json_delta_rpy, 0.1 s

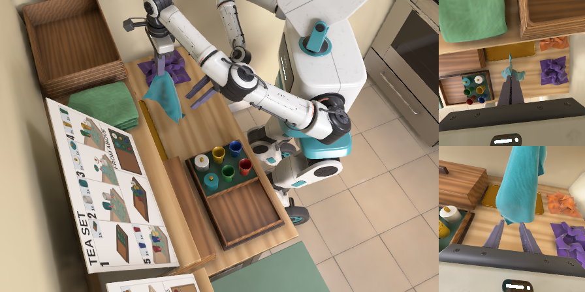R 461 -50 128, 72 27 -64, 35 -94 0, 43. L 557 -15 346, 10 3 -99, 35 -94 1, 2. Base. Camera 435 778 1230, -5 -49 -87, -100 6 3

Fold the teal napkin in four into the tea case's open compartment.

{"left": {"grip": 0.00}}
